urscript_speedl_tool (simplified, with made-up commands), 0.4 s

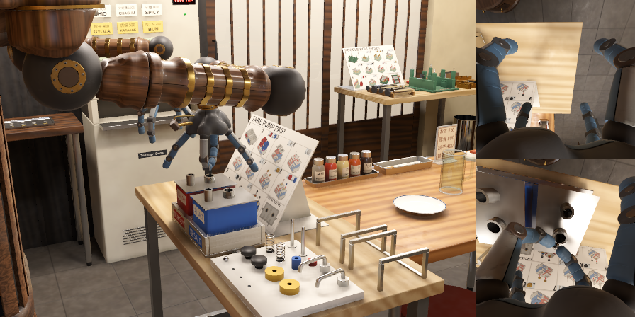R -92 484 1511, 0 100 -2, 18 2 98, 11, tips 0 -15 162, 132 0 168, 0 15 162, -132 0 169. L -255 446 1820, 1 100 -1, -93 1 36, 176, tips 0 98 179, 97 0 179, 0 -98 179, -98 0 179. Base. Camera 639, -1 29 96, 100 2 0

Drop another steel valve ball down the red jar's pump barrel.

right: speedl(in_tool([0.007, 0.017, 0.005, 0.00, 0.01, 0.00]), a=5)
right: rq_move(245)
right: set_thumb([0.000, 0.000, 0.000])
right: set_index([0.000, 0.000, 0.000])
right: set_middle([0.000, 0.000, 0.000])
right: set_ring([0.000, 0.000, 0.000])
left: speedl(in_tool([0.001, -0.001, -0.001, 0.00, 0.00, 0.00]), a=5)
left: rq_move(25)
left: set_thumb([0.000, 0.000, 0.000])
left: set_index([0.000, 0.000, 0.000])
left: set_middle([0.000, 0.000, 0.000])
left: set_ring([0.000, 0.000, 0.000])
set_base([0.000, 0.000, 0.000])
